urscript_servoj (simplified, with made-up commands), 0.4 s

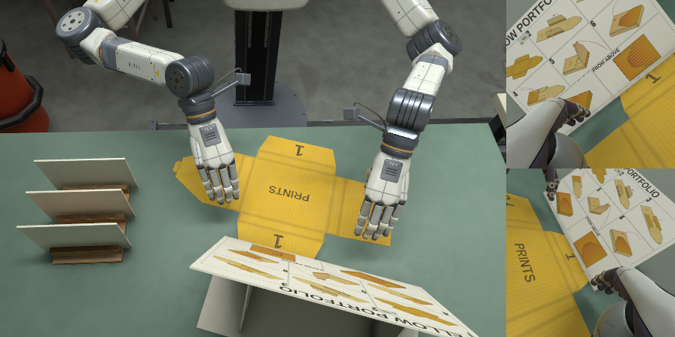R joints 71 39 -66 99 52 -69 37, 638 -126 76, 10 3 -99, 94 34 11, 96, tips 15 -12 123, 21 106 124, 4 107 125, -12 106 122, -28 103 103. L joints 67 31 -52 76 53 -67 15, 727 169 74, 10 -3 -99, -94 34 -11, 96, tips 15 12 123, 21 -106 124, 4 -106 125, -13 -107 121, -28 -104 102. Torso joints 568. Camera 1067 -108 832, -50 5 -86, 5 100 3
right: servoj([1.2418, 0.6861, -1.1474, 1.7321, 0.9066, -1.1997, 0.6465])
right: rq_move(0)
right: set_thumb([0.015, -0.012, 0.123])
right: set_index([0.021, 0.106, 0.124])
right: set_middle([0.004, 0.107, 0.125])
right: set_ring([-0.012, 0.106, 0.122])
right: set_little([-0.028, 0.103, 0.103])
left: servoj([1.1745, 0.5330, -0.9108, 1.3294, 0.9170, -1.1664, 0.2667])
left: rq_move(0)
left: set_thumb([0.015, 0.012, 0.123])
left: set_index([0.021, -0.106, 0.124])
left: set_middle([0.004, -0.106, 0.125])
left: set_ring([-0.013, -0.107, 0.121])
left: set_little([-0.028, -0.104, 0.102])
set_torso([0.568])

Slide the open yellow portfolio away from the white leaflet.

right: servoj([1.2205, 0.6867, -1.1542, 1.7293, 0.8878, -1.1798, 0.6499])
right: set_ring([-0.013, 0.106, 0.122])
right: set_little([-0.028, 0.105, 0.102])
left: servoj([1.1536, 0.5329, -0.9145, 1.3310, 0.9053, -1.1473, 0.2702])
left: rq_move(1)
left: set_middle([0.004, -0.107, 0.125])
